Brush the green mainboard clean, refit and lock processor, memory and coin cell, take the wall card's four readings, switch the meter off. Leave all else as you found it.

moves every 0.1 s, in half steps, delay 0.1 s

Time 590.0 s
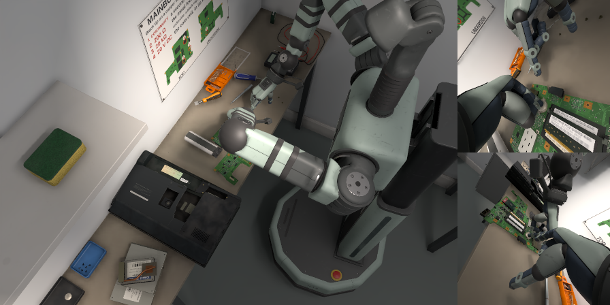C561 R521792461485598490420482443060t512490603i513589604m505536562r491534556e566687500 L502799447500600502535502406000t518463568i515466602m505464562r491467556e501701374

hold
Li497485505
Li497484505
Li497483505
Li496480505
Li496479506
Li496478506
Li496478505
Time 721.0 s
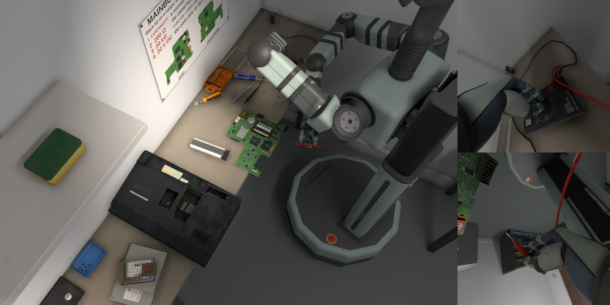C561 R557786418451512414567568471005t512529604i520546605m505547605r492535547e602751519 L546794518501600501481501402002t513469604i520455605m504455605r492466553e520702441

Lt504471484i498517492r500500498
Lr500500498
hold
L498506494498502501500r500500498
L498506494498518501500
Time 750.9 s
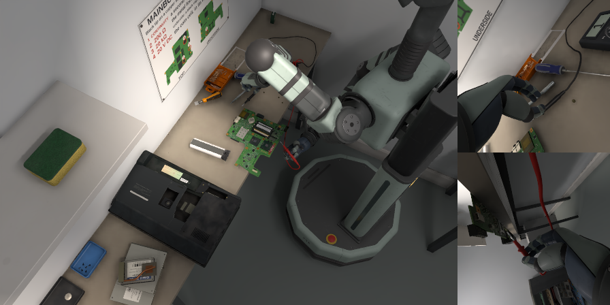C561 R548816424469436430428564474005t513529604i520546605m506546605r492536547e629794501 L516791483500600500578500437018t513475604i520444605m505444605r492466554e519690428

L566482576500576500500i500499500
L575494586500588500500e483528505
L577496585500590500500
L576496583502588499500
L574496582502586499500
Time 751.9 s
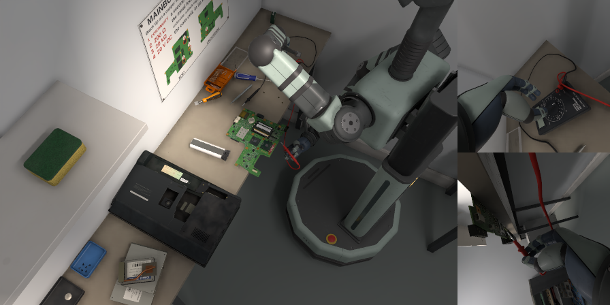C561 R548816424469436430428564473005t513529604i520546605m506546605r492536547e629794501 L547785517500600500465500406026t513479604i520441606m505441605r492466555e521697438

L501498498
hold
L502502499t500502500i500499500m500499500
L501516496t500505500i500496500m500495500
L500530494
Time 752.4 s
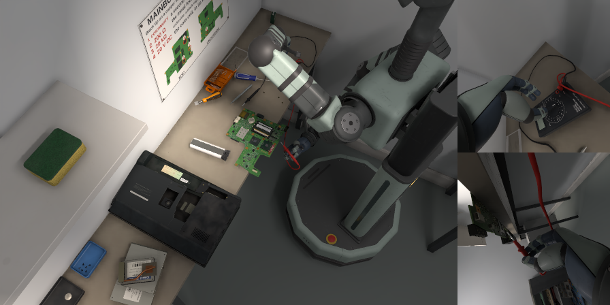C561 R548816424469436430428564473005t513529604i520546605m506546605r492536547e629794501 L547785517500600500464500407026t513480604i520441606m505441605r492466555e521697438

L500536494m500497500
L501534496
L501528498
L501522498
L501512498
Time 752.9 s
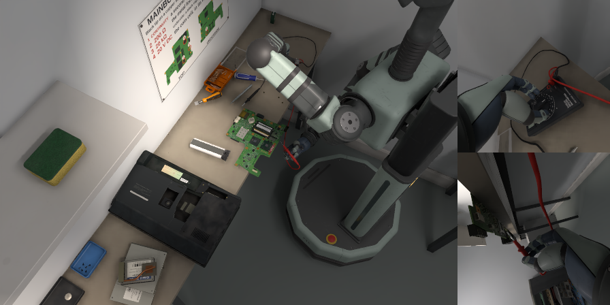C561 R548816424469436430428564474005t513529604i520546605m506546605r492536547e629794501 L547793516500600500464500407035t513484604i520437606m505437605r492466555e519702440

hold
L502500499
hold
Lt500497500i500503500m500502500
Lt500494500i500506500m500505500
Lt500490500i500510500m500508500
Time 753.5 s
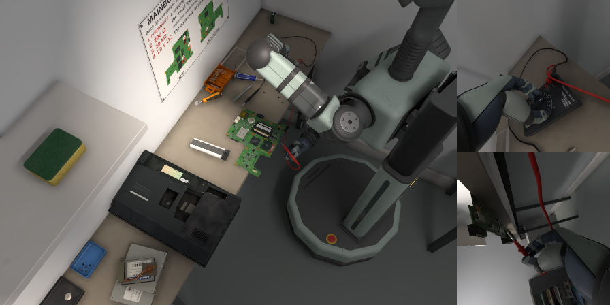C561 R548816424469436430428564474005t513529604i520546605m506546605r492536547e629794501 L547795516500600500464501407033t513484605i520439606m505438605r492466555e519703441

Lt500489500i500506500m500510500
Lt500501500i500507500m500499500
Lt501492498i499506498m500506498
Lt501491497i499507498m500506497r500500499
Lt501489497m500507498r500500498
Lt501488497i499507498m500508498
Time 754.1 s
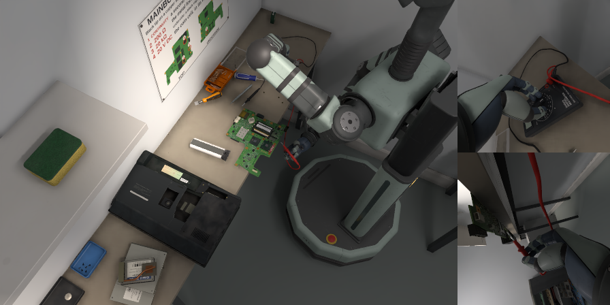C561 R548816424469436430428564473005t513529604i520546605m506546605r492536547e629794501 L547794517500600501464501407019t513477604i520447605m505442605r492466554e519703441

Lt501487497r500500498
L501502496498500501500t501486496i499508498m499509497
Lt501485496r500499498
L499504496t501484495i498508497m499510496
L499506496
L499508496t502482494i498509497m500511496r500500499
Lt502481494
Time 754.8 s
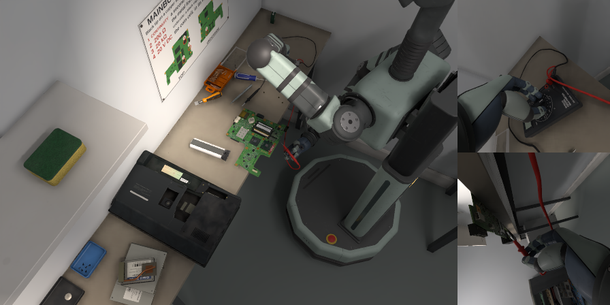C561 R548816424469436430428564474005t513529604i520546605m506546605r492536547e629794501 L547794516500600500464500407019t512476604i520448605m504442605r492465551e519703441

Lt503480493i498510497m500512496
Lt503479492i498511496
Lt503477492m500513495r500500499
hold
L497510497498512501500t503475491i497512496m500514495
L497510497498526501500
L497510497500534500500t504473489i497513495m500515494e492518502
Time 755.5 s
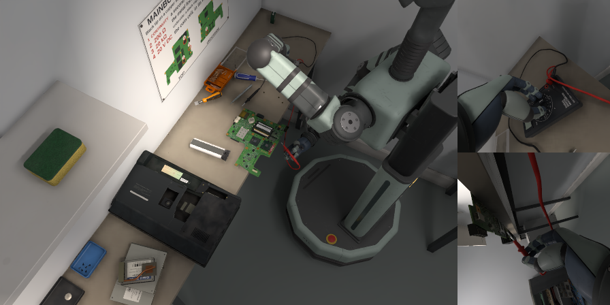C561 R548816424469436430428564474005t513529604i520546605m506546605r492536547e629794501 L547794516500600500461500408018t512476605i521449605m505442606r492465550e519703441

L498510499500536500500e493520504
L498510499500536500500t504471488i498514494m500516494r500499499
L498510499498534501500
L498510501498534501500t505469486i497515494m499517493
L498510499500536500500
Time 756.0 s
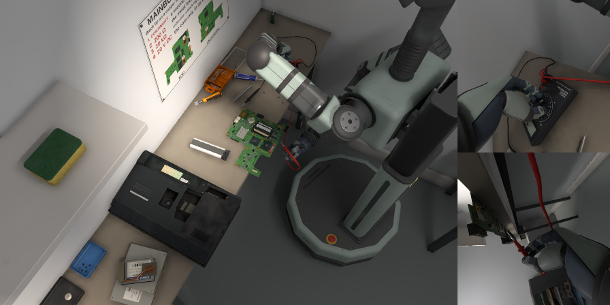C561 R548816424469436430428564474005t513529604i520546605m506546605r492536547e629794500 L547794516501600500435500424018t512476605i521450605m506443606r492465549e519705442

L498510499500536500500t505467485i496514494r500500499
L498510501500532500500t505466484i496515493m499518492
L498510501501518502500
Lt505467485r500499499
L499510502500502500500t505469486i497514494m499517493
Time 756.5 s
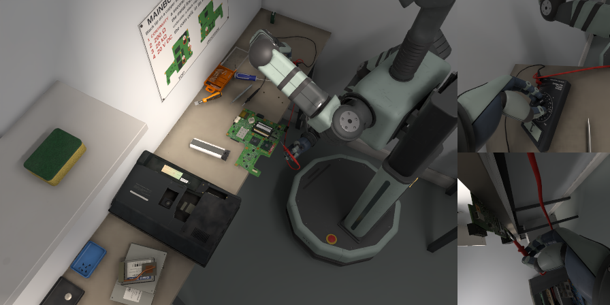C561 R548816424469436430428564474005t513529604i520546605m506546605r492536547e629794500 L547794516500600500417500445018t511477605i521450605m506443606r492464548e521707445

Lt504470487m499516494
Lt504471488i497513495m499515494
Lt504472488i496512495
Lt504473489m498514494
L498508501t503477491i497509496m499512495r500501501
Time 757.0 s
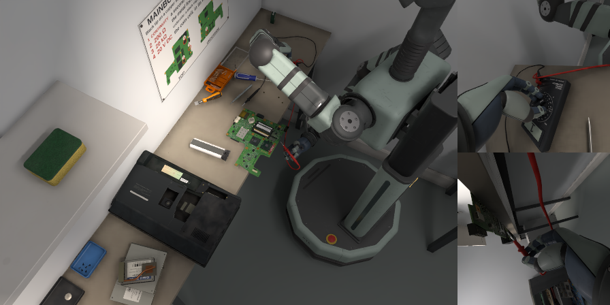C561 R548816424469436430428564474005t513529604i520546605m506546605r492536547e629794501 L547794516500600500416500445018t512477605i521450605m506443606r492463547e521707446

L499506502t502490497i499500499m500505498r500502504
L499504502t501502499i500492500m500498499r500503507
L499502502t500505500i500490500m500496500
L500500500t500506500i500490500m500496500r500501505
L502498499t499507500i500496500r500500502
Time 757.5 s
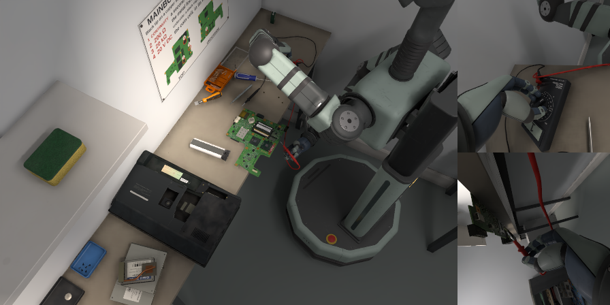C561 R548816424469436430428564473005t513529604i520546605m506546605r492536547e629794501 L546794516500600500416500445023t514477604i520443605m505442605r492466553e521707446

L501486498m500499500
L502470499t499503500
L502472499t500499500
L501486498
hold
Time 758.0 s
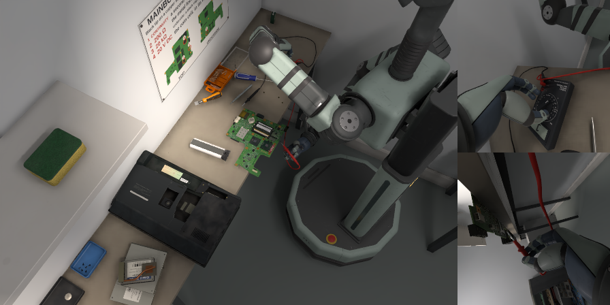C561 R548816424469436430428564474005t513529604i520546605m506546605r492536547e629794501 L546790516500600500416500445033t513484604i520439605m505439605r492467555e521704444

hold
L502500499
hold
L502492499500498500500t500499500i500502500m500502500
L497466497500494500500t500496500i500504500m500505500
L488448487501480502500i500504500
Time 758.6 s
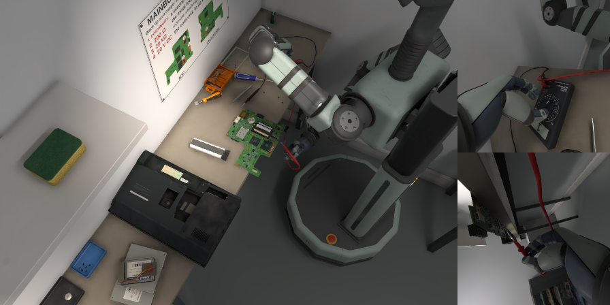C561 R548816424469436430428564473005t513529604i520546605m506546605r492536547e629794501 L546789516501600500417500444030t513482604i520440605m505440605r492467555e521704444

L471462468501450502500i500504500
L456486452500424500500t500500501i499500500m500501500e464474421
L448500444500410500500t501490498i499505499m500506498r500500499e464482419
L445502442500408500500t499500500i500501500m500501500r500499500
L445504442500406500500t500496499i500502500m500502500
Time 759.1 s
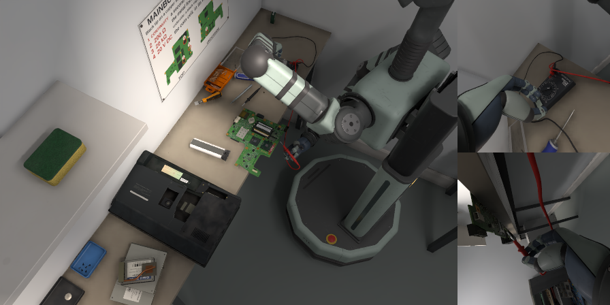C561 R548816424469436430428564474005t513529604i520546605m506546605r492536547e629794501 L536783506500600500461500408017t513475604i519445605m505446604r492466555e515696428

L446510444500406500500t499503501i500498501m500497501r500500501
L446516444498406501500
L446518444498406501500i500499500
L446520446501406502500
L449520449501412502500
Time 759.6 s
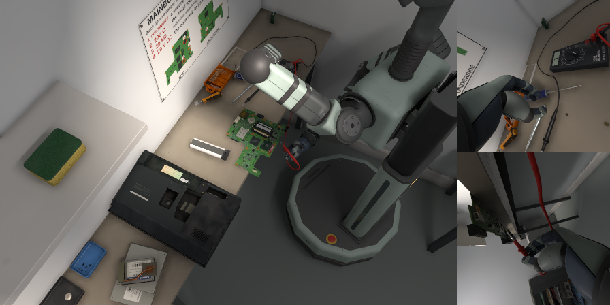C561 R548816424469436430428564474005t513529604i520546605m506546605r492536547e629794501 L521787491501600500545499411020t512477604i519444605m505444605r492466556e515691420

L460518459501430502500
L474514472500450500500e511506532
L488506487500474500500e505508517
L497500497
hold
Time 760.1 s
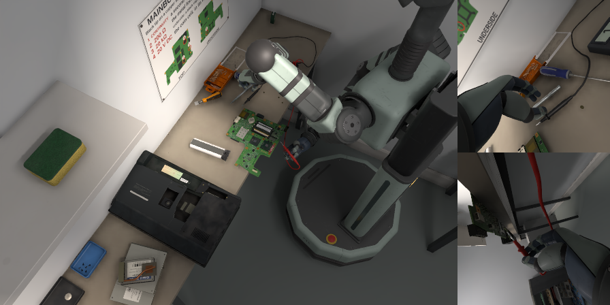C561 R548816424469436430428564473005t513529604i520546605m506546605r492536547e629794501 L512790483500600501580500441021t512477604i520444605m505444605r492466556e519690427

R502498499
L505508497498502501500
L516532490498510501500
L521550486500514500500
L516550490500510500500
L507538494
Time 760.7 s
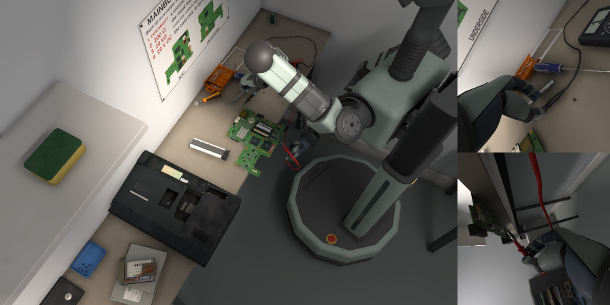C561 R548816424469436430428564474005t513529604i520546605m506546605r492536547e629794501 L515796482500600500577500436021t512477604i520444605m505444605r492466556e517693429

L504520499500502500500
hold
L502504499t501500500
hold
Lt501498500i500502500m500502500
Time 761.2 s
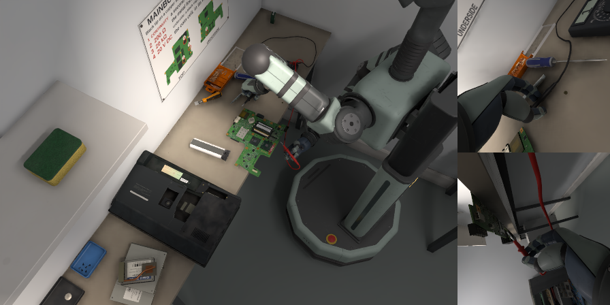C561 R548816424469436430428564474005t513529604i520546605m506546605r492536547e629794501 L515801481500600500575500434020t512477604i520445605m505444605r492466556e516697431

L502502499t501495500i500504500m500505500
hold
Li500504500m500505500
L500502500t501494500i500504500m500505500
Li500504500m500505500
Lt501494500i500505500m500505500
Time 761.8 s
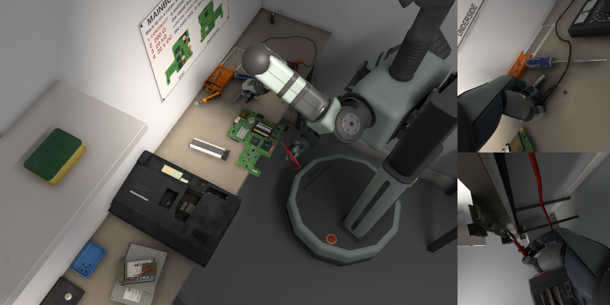C561 R548816424469436430428564474005t513529604i520546605m506546605r492536547e629794501 L515801481500600500575499434012t512474605i520450605m505450605r492466556e516697430

Lt501493500i500505500m500505500
Lt501498499i500505500m500500499
Lt501494498i500501499m500502499
Lt501490496i499502498m499504497r500500498
Lt502485495i499503497m499506497
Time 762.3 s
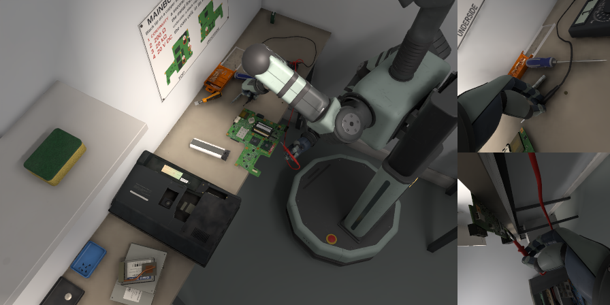C561 R548816424469436430428564474005t513529604i520546605m506546605r492536547e629794501 L515801481500600500575499434007t512473605i520454606m506453605r492466556e516697430

Li499504498r500500497
Li499505499
Lt501487496r500500498
Lr500500498
Li499505498r500500498
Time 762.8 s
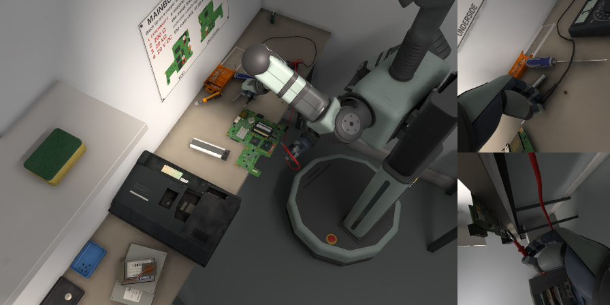C561 R548816424469436430428564474005t513529604i520546605m506546605r492536547e629794501 L515801481500600500575499434005t512471604i520453605m505454605r492466552e516697430

L499488498502498499500
L499470498506496498500r500500498
L497464495518490491500
L493470488532482481500
L487478483541476475500r500499498
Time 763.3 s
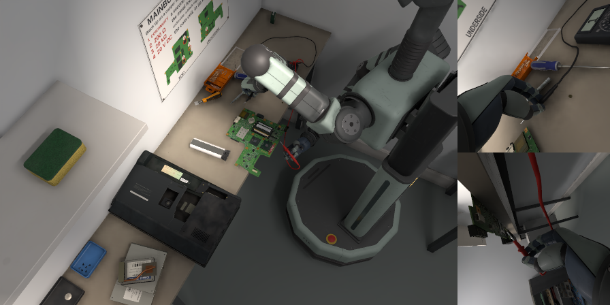C561 R548816424469436430428564473005t513529604i520546605m506546605r492536547e629794501 L515796481503600506578501437005t512471604i520453605m505454605r492466550e515694425

L485480483544474472500e451544379
L488482485542476472500
L492484486537478478500
L495488491525484485500r500499499
L499494498511494493500
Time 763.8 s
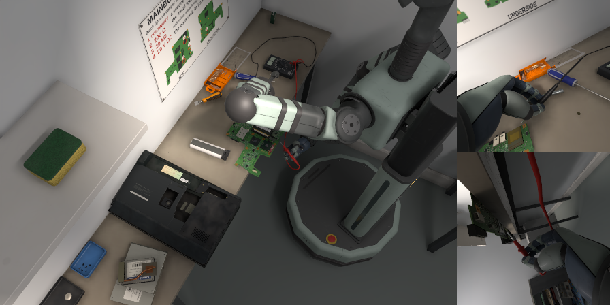C561 R548816424469436430428564474005t513529604i520546605m506546605r492536547e629794501 L512791478521588543590501456005t512471604i520453605m505454605r492465548e504704397

hold
hold
hold
L508506498
L512514499
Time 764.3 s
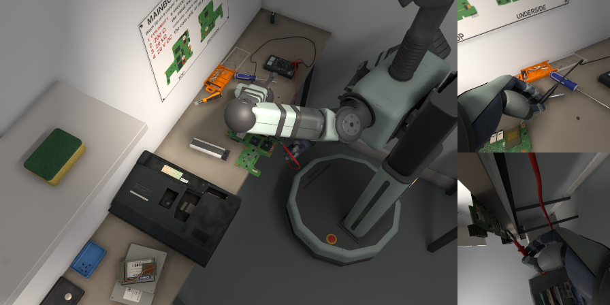C561 R548816424469436430428564474005t513529604i520546605m506546605r492536547e629794501 L511790478522585548591500458005t512471604i520453605m505454605r492464547e504707393

L506518500
L500514500
L498506499
hold
hold
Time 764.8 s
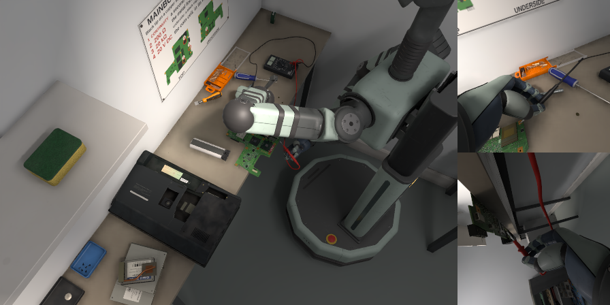C561 R548816424469436430428564474005t513529604i520546605m506546605r492536547e629794501 L512794478522585548591500458005t512471604i520453605m505454605r492464547e503709394

hold
R491496505501498510500
R479494508503498518500
R477492508501498520500
R484492509502498516500
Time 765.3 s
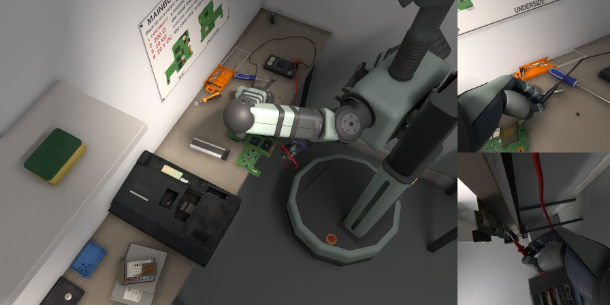C561 R545815425475435429423558473005t513529604i520546605m506546605r492536547e627794499 L512794478522585548591500458005t512471604i520453605m505454605r492464547e503709394

R489490507
R491488505501500504500
hold
Lt500488497i499506498
R502498501
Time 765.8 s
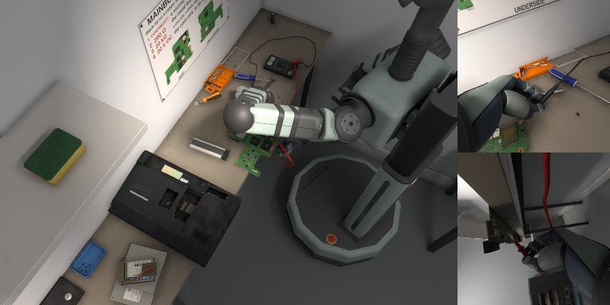C561 R543813426479434428420554473005t513529604i520546605m506546605r492536547e624793498 L512794478522585548591500458005t512471604i520453605m505454605r492464547e503709394

hold
hold
hold
R500498494
R497496490
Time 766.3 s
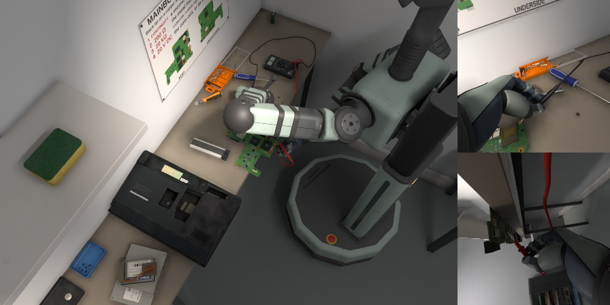C561 R543813426479434428420554473005t513529604i520546605m506546605r492536547e624793498 L512794478522585548591500458005t512471605i520454605m505454605r492464547e503709394

R495496491
R496498493
R496498493
R498496492
R498496494
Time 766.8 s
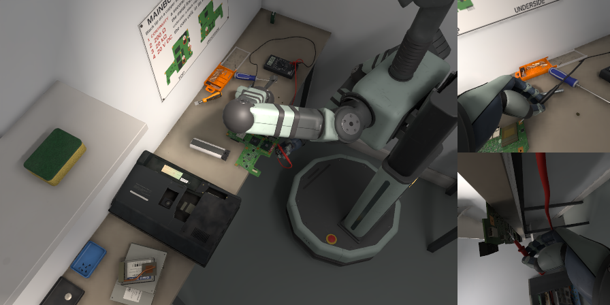C561 R541813424479434428420554473005t513529604i520546605m506546605r492536547e623793496 L512794478522585548591500458005t512471605i520454605m505454605r492464547e503709394

hold
hold
hold
R505502503
R508504506
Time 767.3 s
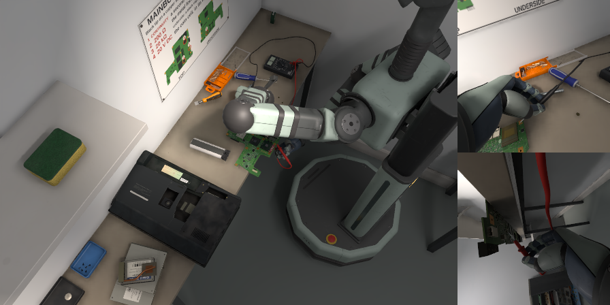C561 R541812423479434428420554473005t513529604i520546605m506546605r492536547e622793496 L512794478522585548591500458005t512471605i520454605m505454605r492464547e503709394

R508504508
R509502510
R508498508
R508496506
hold
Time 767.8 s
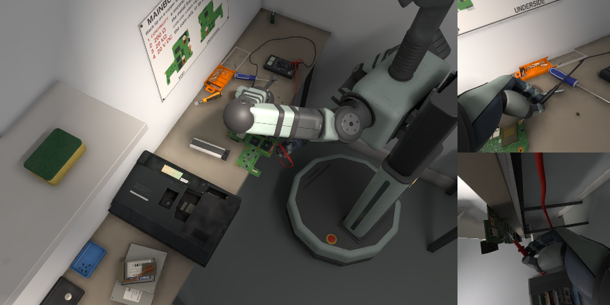C561 R542813425479434428420554473005t513529604i520546605m506546605r492536547e624793497 L512794478522585548591500458005t512471605i520454605m505454605r492464547e503709394

hold
R502498501 Lt501487495i498507497m500505498
hold
hold
R501498498
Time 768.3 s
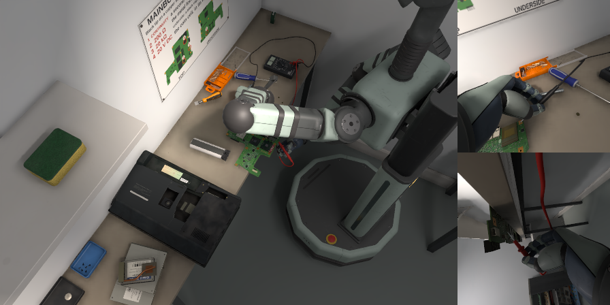C561 R543813426479434428420554473005t513529604i520546605m506546605r492536547e624793498 L512794478522585548591500458005t512471605i519454605m505454605r492464547e503709394

R499496496
R499496496
R499498496
R499498496
hold
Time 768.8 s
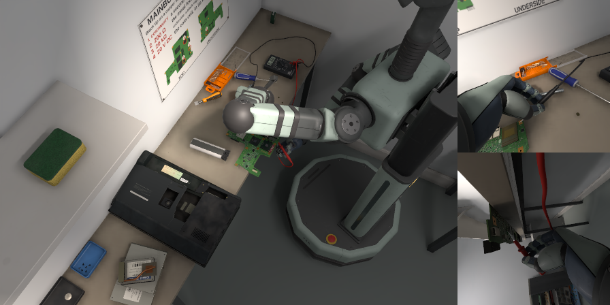C561 R542813425479434428420554473005t513529604i520546605m506546605r492536547e624793497 L512794478522585548591500458005t512471604i519454605m505454605r492464547e503709394

R499498498
hold
R502498499
hold
hold
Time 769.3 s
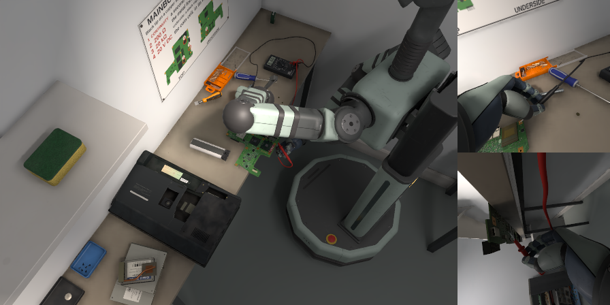C561 R542812425479434428420554473005t513529604i520546605m506546605r492536547e623793497 L512794478522585548591500458005t512471604i519454605m505454605r492464547e503709394

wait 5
Lt502488497i499506498
hold
hold
hold
R509506502499500496500
R519510501497500490500
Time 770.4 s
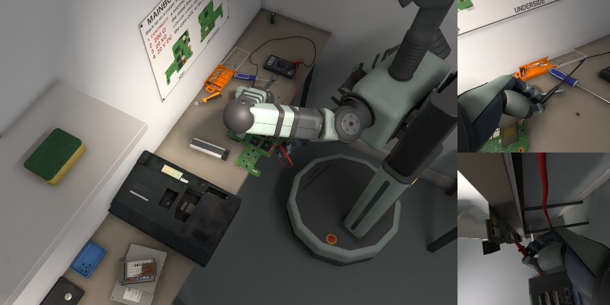C561 R542812425479434428420554473005t513529604i520546605m506546605r492536547e623793497 L512794478522585548591500458005t512471605i519453605m505454605r492464547e503709394

R536502496496500478500 L504488501497500503500
R551490488495498466500 L505480505491502505500
R555482487495498458500e541488553 L509486510480506511500
R553476490494496454500e539484552 L510498514467508517500
R540468495493494452500 L512506513462508521500
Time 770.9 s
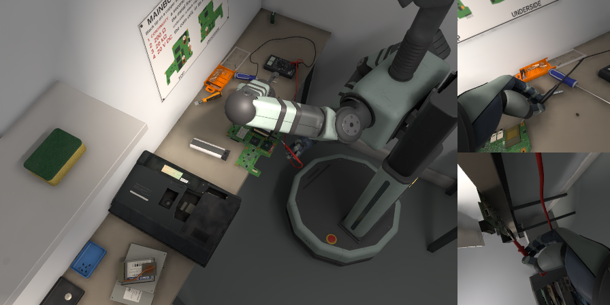C561 R551812423464438430435570471005t513529604i520546605m506546605r492536547e631792506 L513792479520589541590500456005t512471605i519453605m505453605r492464547e505703401

R524462498495492452500 L512506515460510521500
R515458500497492451500 L512510513460510521500
R513456501499490449500 L511512511462508521500
R511458501499490449500 L508518508473506515500
R509456502497490451500 L505524505486504508500
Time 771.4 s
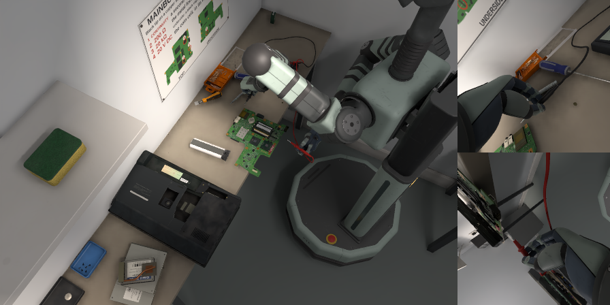C561 R557803423444456430474590464005t513529604i520546605m506546605r492536547e632783518 L515795481504600507586500449005t512471605i519454605m505453605r492464547e518693430

R508458500497492449500 L502526499
R506458500497492449500 L501522498
R502460501493492450500e457442516 L501512498
R497462503488492449500e461448510
R490462503485494450500
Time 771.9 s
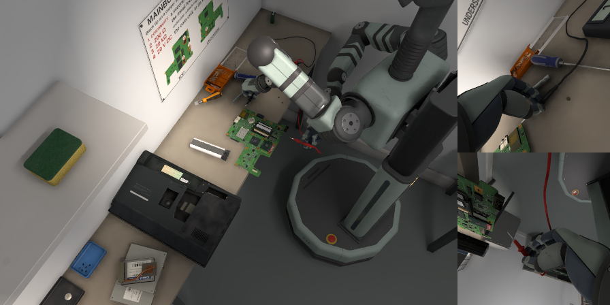C561 R558793424435481426519590460005t513529604i520546605m506546605r492536547e621767526 L515801482500600500585500447005t512471605i519454605m505453605r492464547e520696436

R488464501485494450500
R488466501483494453500
R488470503485496459500
R494480502491496475500
hold
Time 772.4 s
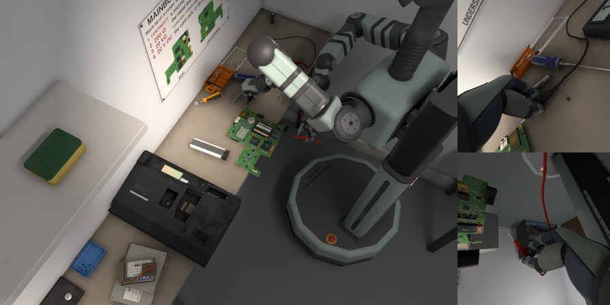C561 R555785424434498425555567451005t513529604i520546605m506546605r492536547e613757526 L515801482500600500585500447005t512471605i519454605m505453605r492464547e520696436

hold
hold
R502498499500502500500
Lt501491497i500505498m500504498
Lt500497499i500502499m500501499
Lt500501500i500499500m500499500
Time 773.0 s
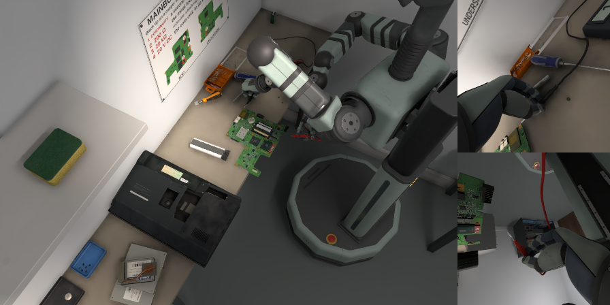C561 R554784424435500424558564450005t513529604i520546605m506546605r492536547e612756526 L515801482500600500585500447005t512471605i519454605m505453605r492464547e520696436

hold
Lt500501500i499499500m500499500
Li500499500m500499500
Lt500503500i500497500m500497500
Lt501507500i500493500m500493500r500501502
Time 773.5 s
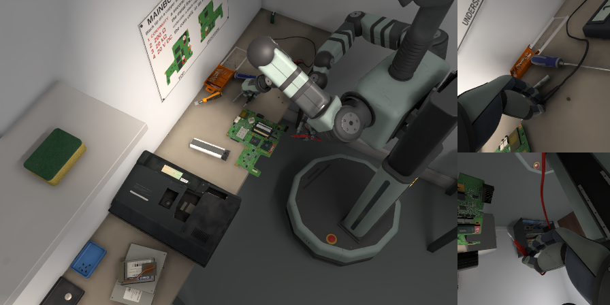C561 R554784424435500424558564450005t513529604i520546605m506546605r492536547e612756526 L515801482500600500585500447009t511473605i519452605m506451606r492464547e520696436

Lt501507499i500493500r500501504
Lt501506499r500501504
Lt501501500i501498500r500501505
Lt500498500r500501505
hold
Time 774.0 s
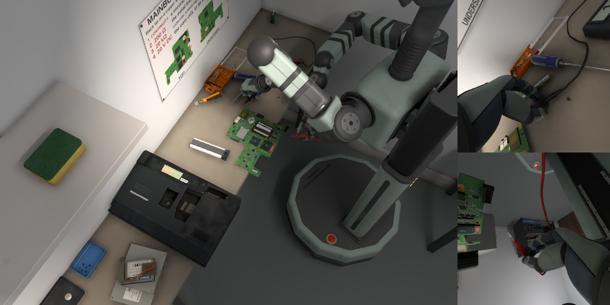C561 R554784424435500424558564450005t513529604i520546605m506546605r492536547e612756526 L515801482500600500585500447023t512480604i519445605m506445606r492466551e520696436

hold
L502472499t500502500i500497500m500496499
L505442503
L514426513500506500500m500497500e515456469
L528430528500514500500e517462477
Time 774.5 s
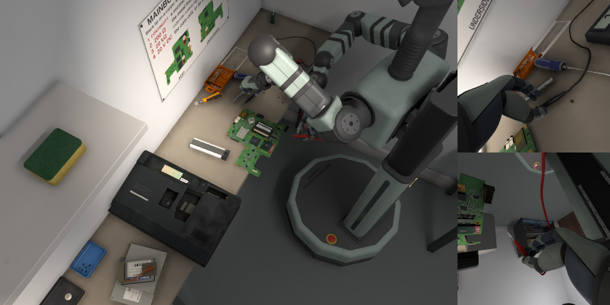C561 R554784424435500424558564450005t513529604i520546605m506546605r492536547e612756526 L515795482500600500585500447024t512479604i520443605m506442605r492466555e521692434

L547454552500526500500
L563478574500536500500
L572494582500540500500m500501500
R502500499 L574496584500542500500
L572496582500540500500
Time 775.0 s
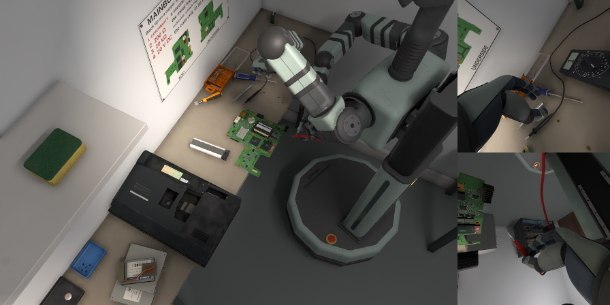C561 R554784424435500424558564450005t513529604i520546605m506546605r492536547e612756526 L528785496500600500569500428026t512480604i520442605m506441605r492466555e527687436

L571494580500540500500
L562496570502536499500e518520535
L551496559502528499500e512520528
L530498533502516499500
hold
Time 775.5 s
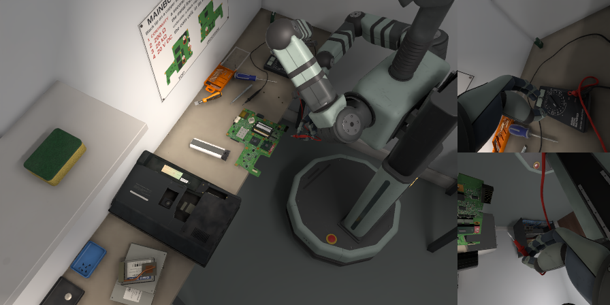C561 R555784424435500424558564450005t513529604i520546605m506546605r492536547e612757526 L545785516500600500542500409026t512480604i520442605m506442605r492466555e533690446

hold
L501498498500500500500
hold
hold
hold
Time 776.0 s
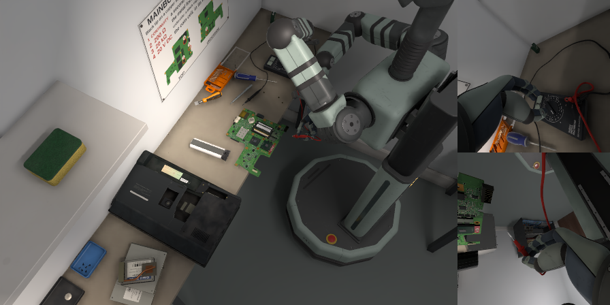C561 R555784424435500424558564450005t513529604i520546605m506546605r492536547e612757526 L546784517500600500539500408026t512480604i520442605m506442605r492466555e534691447

hold
L499498496
hold
hold
hold
L501514496500498500500t500503500i500496500m500496500
